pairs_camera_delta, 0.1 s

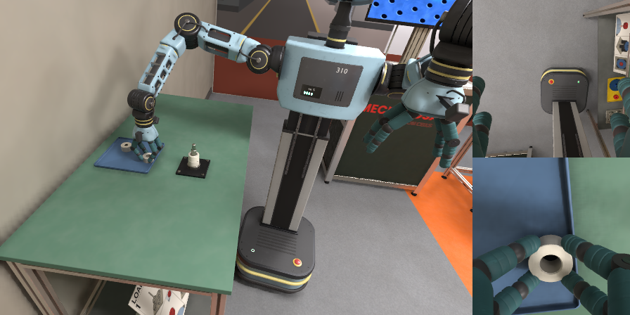R -334 -8 997, -10 81 57, 97 21 -14, 17, tips 19 -17 130, 19 16 130, -19 16 130, -19 -18 131. L 325 -17 507, -9 81 58, -97 -21 14, 112, tips 19 66 131, 19 -66 131, -19 -66 131, -19 66 131. Base. Camera 627, 10 -81 -58

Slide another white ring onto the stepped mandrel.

R: position x=+2 y=-13 z=-10 grip=-15 thumb thumb_x=-1 thumb_y=+8 thumb_z=-3 index index_x=+0 index_y=-14 index_z=-6 middle middle_x=+0 middle_y=-14 middle_z=-6 ring ring_x=+0 ring_y=+15 ring_z=-6 | L: position x=+0 y=+0 z=+0 rotation rx=-0.1 ry=-0.1 rz=+0.1 | base forward=+0 left=+0 turn_left=+0.0
